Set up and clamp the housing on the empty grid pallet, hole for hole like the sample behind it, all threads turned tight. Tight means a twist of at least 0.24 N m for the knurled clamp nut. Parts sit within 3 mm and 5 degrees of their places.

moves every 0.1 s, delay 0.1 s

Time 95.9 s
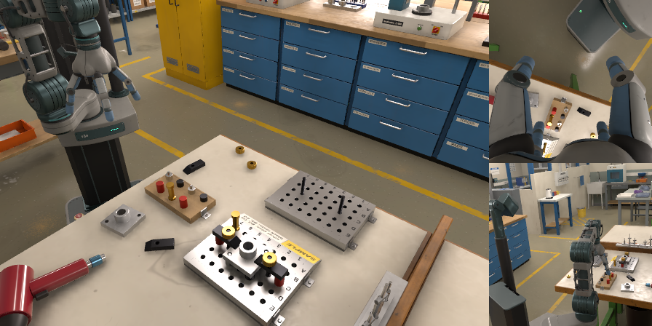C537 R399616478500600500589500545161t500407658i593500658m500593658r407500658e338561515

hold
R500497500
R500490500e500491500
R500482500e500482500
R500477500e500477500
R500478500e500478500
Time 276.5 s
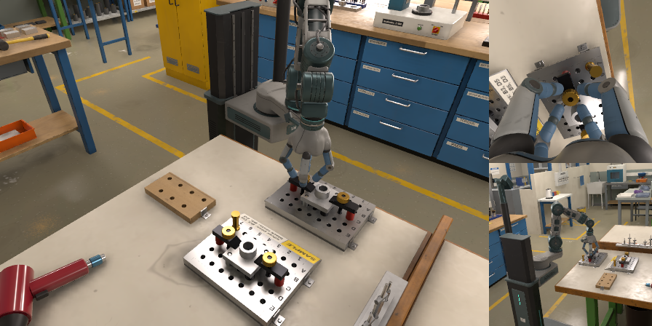C537 R543652438500600500600500496042t500470657i530500657m500530657r470500657e546550501

R500501500499440500500
R500501500500440500500e493499498
R500501500500439500500
R501501500500443500500
R500501500500464500500
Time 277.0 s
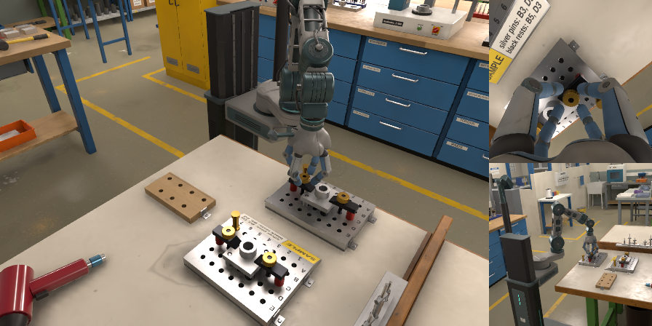C537 R543652438500600500547500588042t500470657i530500657m500530657r470500657e542550500

R500500500500487500500
hold
hold
hold
hold
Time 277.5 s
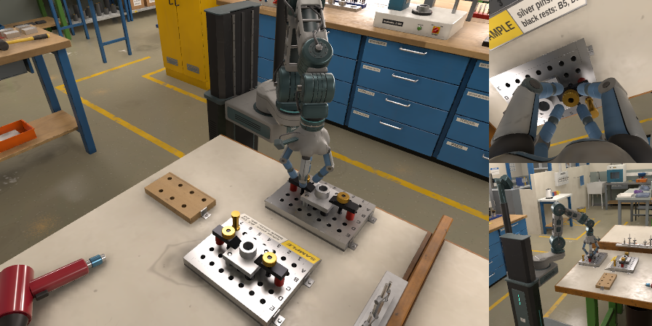C537 R543652438500600500528500596042t500470657i530500657m500530657r470500657e541550500

R500501500
hold
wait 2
R500500500500501500500t500504500i496500500m500495500r505500500
R499500500500503500500
R499500500500507500500r505500500
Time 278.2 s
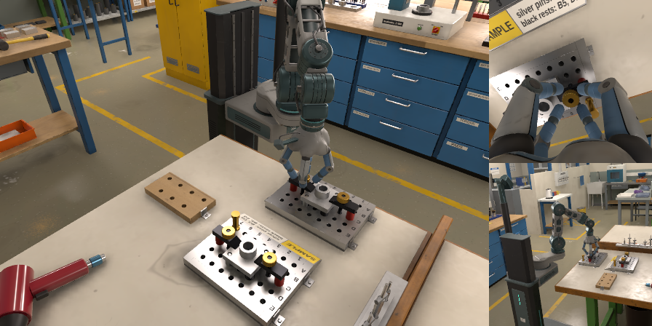C537 R543653438500600500529500596038t500471657i529500657m500528657r472500657e541550500

R500500500500511500500t500504500i496500500m500495500r505500500
R500500500500517500500t500504500i496500500m500496500r504500500
R500500500500526500500t500504500
R500500500500540500500t500503499i494500498m500493497r507500497
R500500500500553500500t500508496i486500493m500484492r516500492
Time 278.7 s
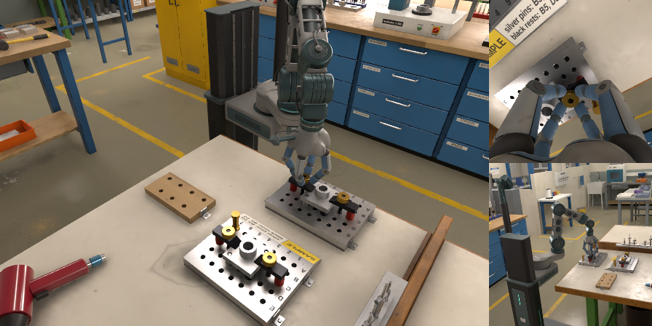C537 R543653439500600500559500580029t500477657i524500657m500524658r476500658e543550500

R500500500500559500500t500511493i481500489m500479488r522500488
R500500500500561500500t500510495i483500491m500481490r519500490
R500499499500561500500t500511494i482500490m500480489r521500489
R500499499500561500500t500514493i476500487m500475486r526500485
R500499500500561500500t500516492i474500485m500473484r528500484
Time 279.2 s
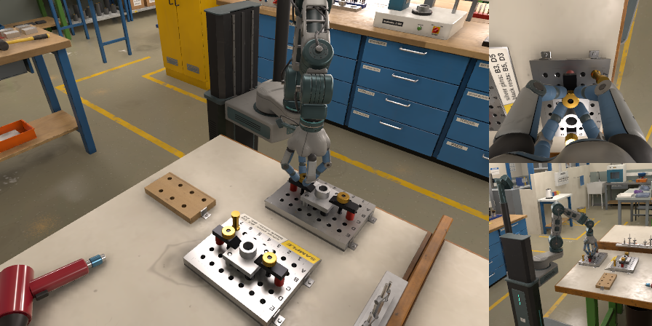C537 R543653439500600500599500485026t500478656i522500656m500522656r478500657e548550500

R500499500500561500500i473500484m500472483r528500483
R500499499501561500500
R500499499501561500500
R500499500500561500500
R500499500500561500500
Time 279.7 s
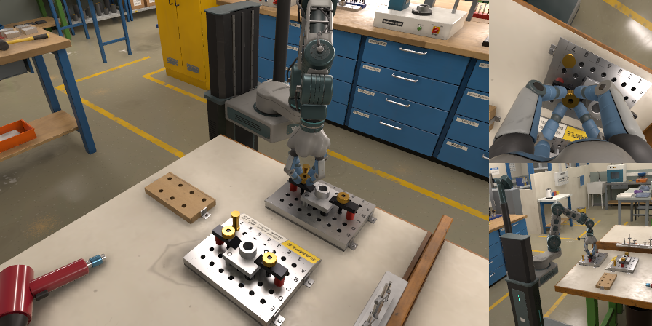C537 R543653439500600500529500404025t500478656i522500656m500522656r478500656e551551500

R500499500500561500500
R500499499500560500500
R500499499500560500500
R500499500500561500500
R500499500500561500500
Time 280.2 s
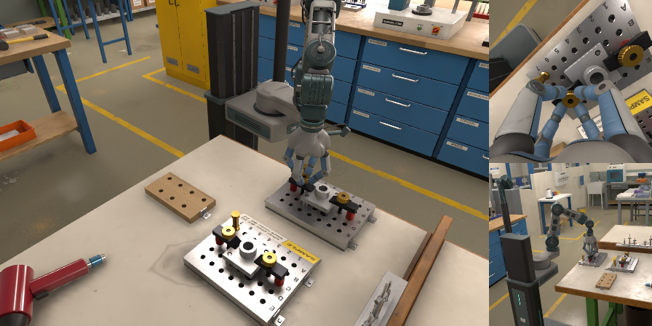C537 R543653439500600500427500432025t500478656i522500656m500522656r478500656e554552500

R500499499500561500500
R500499499500561500500
R500499500499561500500
R500499500499561500500
R500499499500561500500
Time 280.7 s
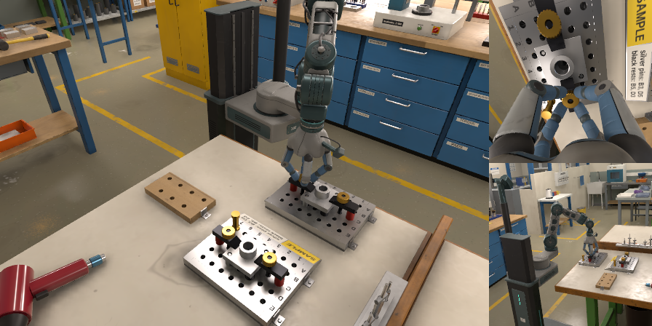C537 R543653439500600500407500536025t500478656i522500656m500522656r478500656e556552500

R500500499500561500500
R500500500500557500500
R500499500500536500500
R500499499500513500500
Rt500514493i476500486m500475486r526500485
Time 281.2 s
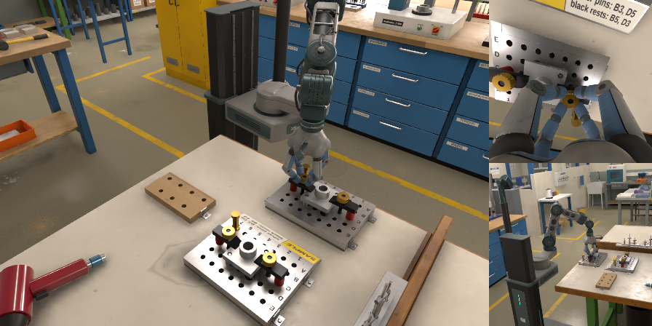C537 R543653439500600500468500595025t500478655i522500656m500522656r478500656e556553500

Rt500511495i480500489m500479489r522500488
Rt500509496i484500492m500483492r518500491
R500499500500498500500t500503499i494500498m500494498r506500498
R500499500500494500500t500499500i501500500m500501500r499500500
R500499500500484500500t500497500i503500500m500503500r497500500
R500498500500473500500t500496499i504500499m500504499r496500499
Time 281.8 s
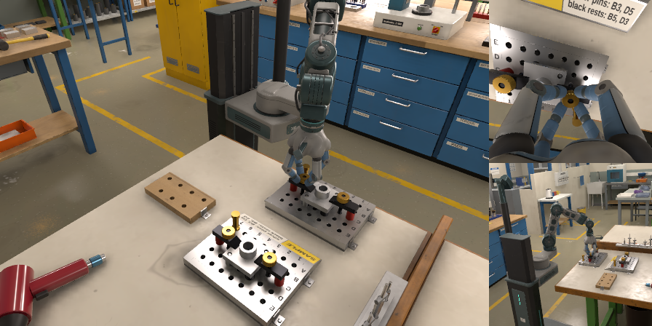C537 R543653438500600500462500593029t500477656i524500656m500524657r476500657e556553500

R500498500500458500500
R500498500500446500500t500499500i502500500
R499499500500441500500t500498501i502500501m500502500r497500500
R500500500500439500500t500497502i503500502m500503501r497500501
R500500500500439500500r497500501
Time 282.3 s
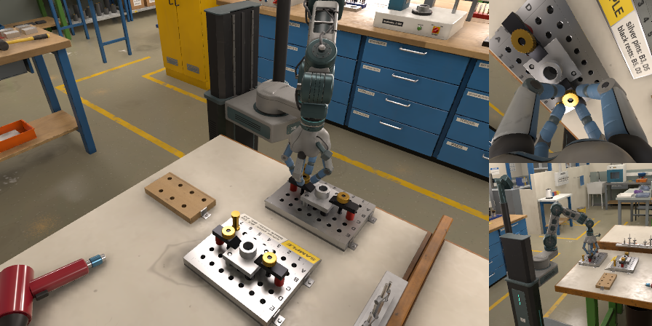C537 R543652438500600500405500530036t500473656i527500656m500528656r472500656e555552500

R500500501500439500500t500498501i502500501e500500501
R500500500500439500500
R501500500500439500500t500499500i501500500
R499500500500439500500
R499500500500439500500i501500500
